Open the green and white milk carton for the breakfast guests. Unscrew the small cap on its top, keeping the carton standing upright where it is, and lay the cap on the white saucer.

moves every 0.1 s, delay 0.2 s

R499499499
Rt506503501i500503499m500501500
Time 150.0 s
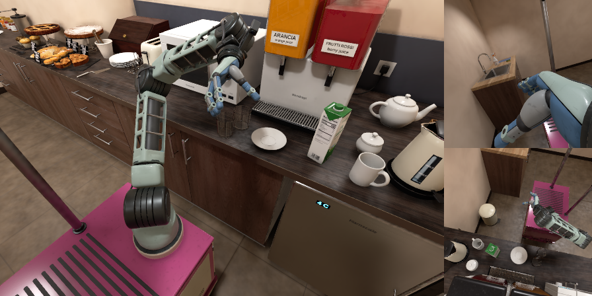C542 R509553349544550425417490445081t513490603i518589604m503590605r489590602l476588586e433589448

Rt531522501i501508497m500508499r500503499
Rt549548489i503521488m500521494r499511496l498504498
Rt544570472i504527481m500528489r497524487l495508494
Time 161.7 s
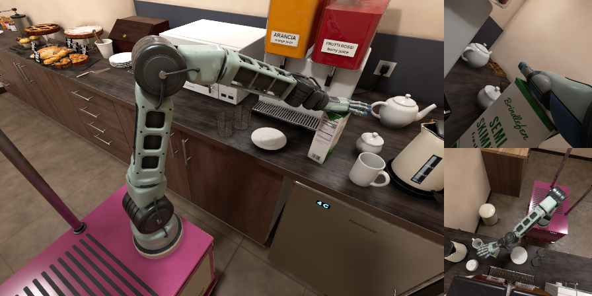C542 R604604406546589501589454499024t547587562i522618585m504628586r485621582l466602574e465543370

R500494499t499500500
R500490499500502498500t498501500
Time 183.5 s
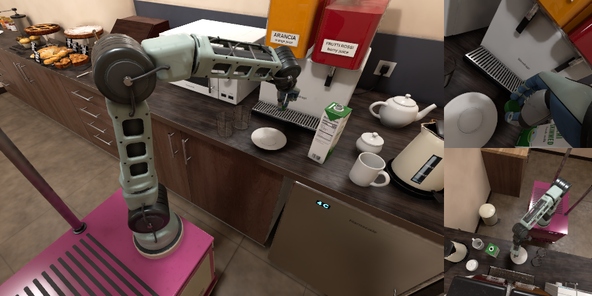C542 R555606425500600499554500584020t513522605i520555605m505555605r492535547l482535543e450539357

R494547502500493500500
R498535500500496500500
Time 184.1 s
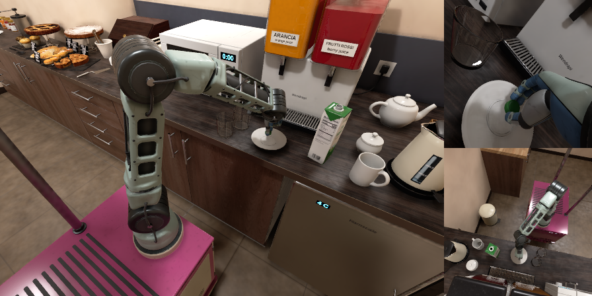C542 R549635428500600500535500594021t513522605i520555605m505555605r492535547l482535543e459540360

hold
R502504497
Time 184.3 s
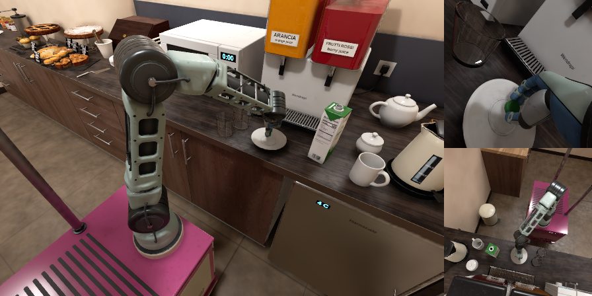C542 R549636428500600500535500594021t513522605i520555605m505555605r492535547l482535543e460540360

R504511495
R502513496
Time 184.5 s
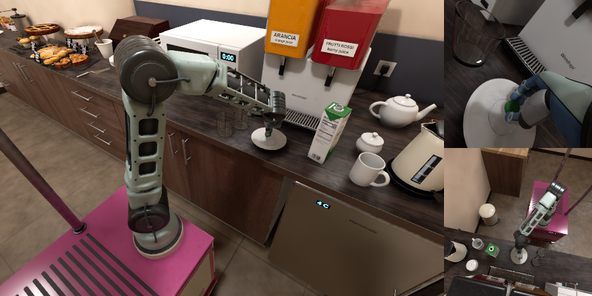C542 R549636428500600500535500594021t513522605i520555605m505555605r492535547l482535543e460540360

R500511498
R499508500
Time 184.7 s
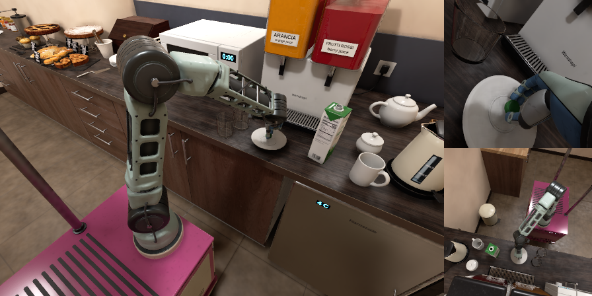C542 R550639427500600500535500594020t513522605i520555605m505555605r492535547l482535543e462541360

R499506500
R499504500
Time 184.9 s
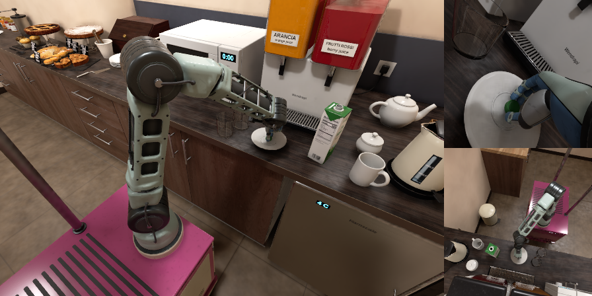C542 R550642427500600500535500594020t513522605i520555605m505555605r492535547l482535543e463541360

R499502500
hold
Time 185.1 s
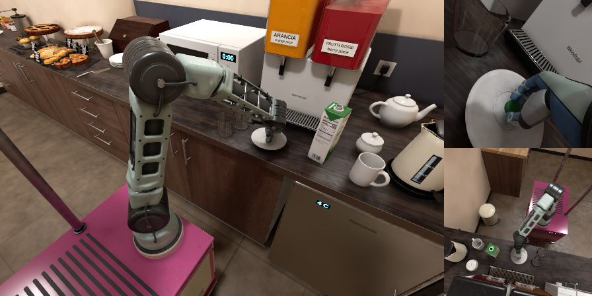C542 R550643427500600500535500594021t513522605i520555605m505555605r492535547l482535543e464541361

hold
hold
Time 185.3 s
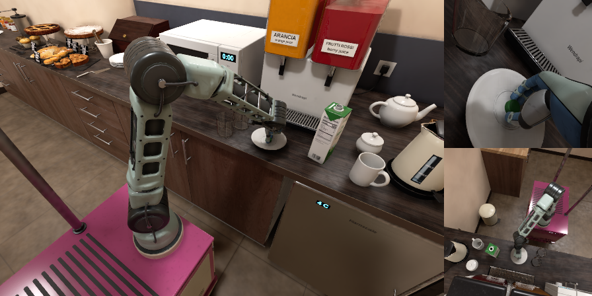C542 R550644427500600500535500594021t513522605i520555605m505555605r492535547l482535543e464541361

Rt502509498i499495499m500496499r500501500
Rt500502500i500499500m500499500r500501500
Rt500499500i500501500m500501500r500499500
Rt500498500i500503500m500503500r500499500
Rt500497500i500504500m500504500
Rt500494500i500507500m500506500r500500501l500500501
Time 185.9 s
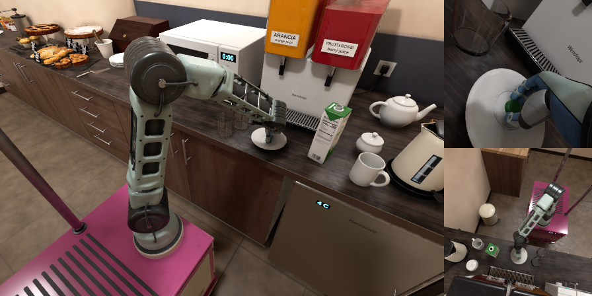C542 R550644427500600500535500594023t513521605i521556606m505556606r492536547l482535543e464541361

Rt500484500i500514500m500513500r500500503
Rt500481499m500512500r499501504l500499503
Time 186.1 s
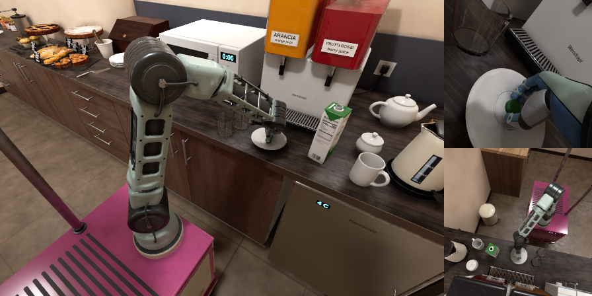C542 R550644427500600500535500594025t513520605i520558606m505558605r492535547l482535543e464541361

Rt500482499r500499505l501498505
Rt500488499m500504500
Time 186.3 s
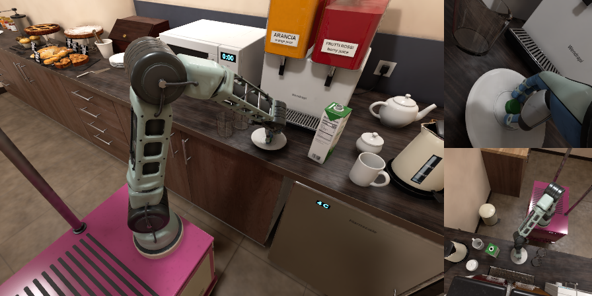C542 R550644427500600500535500594034t513516605i521563606m505563606r492535548l482535543e464541361

Rt499500500i499501500m500503500r500500502l500500502
R499498499t500505501i499498500m500499500r500500503l500500503
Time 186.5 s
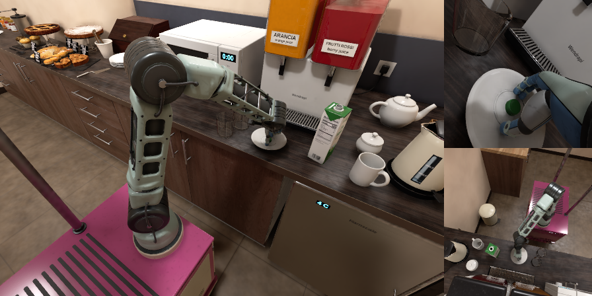C542 R550644427500600500535500594055t513503604i521571606m505570605r492535551l482534545e465542361

R499494499t500517500i499493499m500494499r500500501l500500501
R498484499501499499500t502527498i499488499m500488498r500500498l501500499
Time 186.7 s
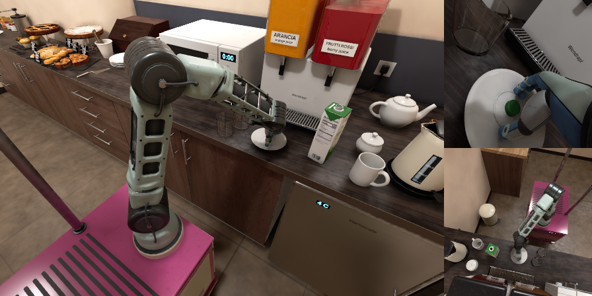C542 R550644427500600500535500594058t513501604i520572606m505571605r492534553l482533548e465542361

R496472498502497497500t500500499i500502500m500502500r500500501l500500501
R492456495504495493500t500492500
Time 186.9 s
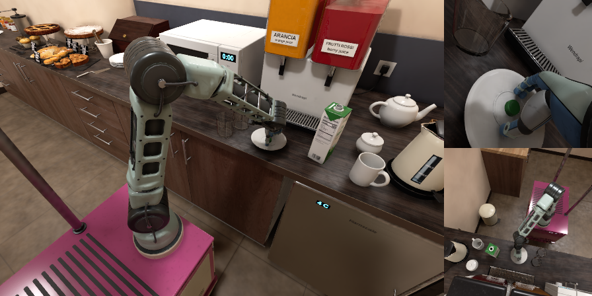C542 R550643427500600500535500594051t513506605i520570605m505570605r492534554l482533549e464541361

R488447492507493488500r500500502
R482446488509490483500r500500501
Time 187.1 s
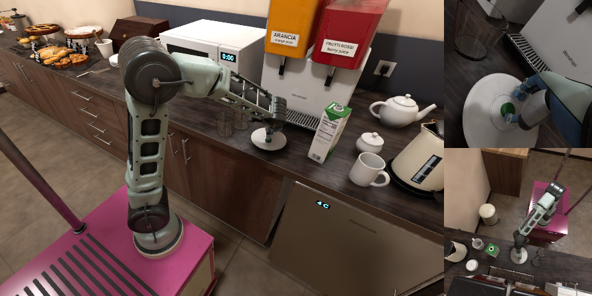C542 R550638427502600501533498594030t513521604i519564605m505564604r492534553l482533548e461541360

R477450485510489480500
R473452482510490479500t500499500e440500490
